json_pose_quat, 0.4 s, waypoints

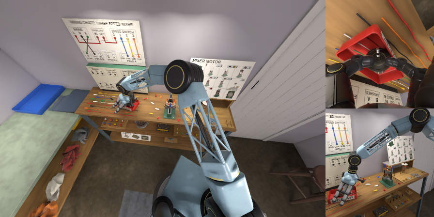R 360 820 42, 4 25 -97, -91 41 7, 21, tips 0 -23 158, 30 125 157, 0 21 160, -30 118 163. Camera 14 242 806, 50 31 -81, 53 -85 0
{"arm": {"position": [0.360, 0.820, 0.042], "rotation": [0.086, -0.535, 0.835, 0.096], "gripper": 0.021, "thumb": [0.000, -0.023, 0.158], "index": [0.030, 0.125, 0.157], "middle": [0.000, 0.021, 0.160], "ring": [-0.030, 0.118, 0.163]}}

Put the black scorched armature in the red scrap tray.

{"arm": {"position": [0.357, 0.813, 0.053], "index": [0.030, 0.124, 0.157], "ring": [-0.030, 0.125, 0.157]}}
